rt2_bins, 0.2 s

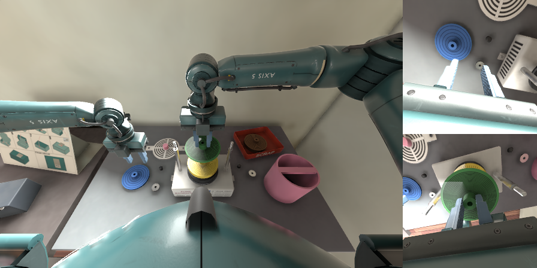R 380 -4 241, 0 -1 -100, -1 -100 1, 24. L 384 234 141, 0 0 -100, 0 -100 0, 45. Base. Head 0 46. Camera 110 0 558, 70 0 -72, 0 -100 0

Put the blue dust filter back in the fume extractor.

0 128 128 121 128 128 128 255 128 148 97 128 128 128 150 128 128 128 128 128
